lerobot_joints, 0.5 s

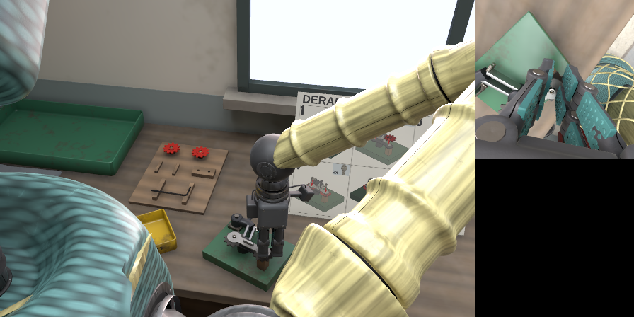R joints 125 41 33 131 -89 -50 -24, 540 -203 95, -1 0 -100, -98 -17 1, 15. Torso joints 663. Camera -182 -251 897, 77 12 -62, 15 -99 -1
{"j1.pos": 125.2, "j2.pos": 41.0, "j3.pos": 32.6, "j4.pos": 131.0, "j5.pos": -88.9, "j6.pos": -49.5, "j7.pos": -23.9, "grip.pos": 13, "t1.pos": 662.7}

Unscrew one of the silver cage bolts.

{"j1.pos": 125.2, "j2.pos": 40.8, "j3.pos": 32.4, "j4.pos": 132.4, "j5.pos": -89.9, "j6.pos": -49.3, "j7.pos": 34.2, "grip.pos": 13, "t1.pos": 663.4}
